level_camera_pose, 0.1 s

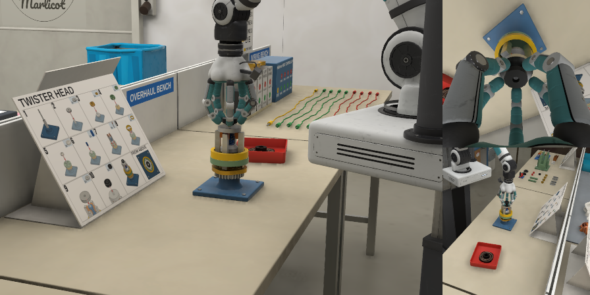R 22 307 1545, 0 100 0, -95 0 31, 40, tips 0 -28 146, 27 -9 146, 17 23 146, -16 23 146, -27 -9 146. Camera 490, 0 24 97, 100 -1 0
R506577636500600500405500531040t500500500i500500500m500500500r500500500l500500500

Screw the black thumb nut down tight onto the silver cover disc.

R506577636500600500401500487040r501500500
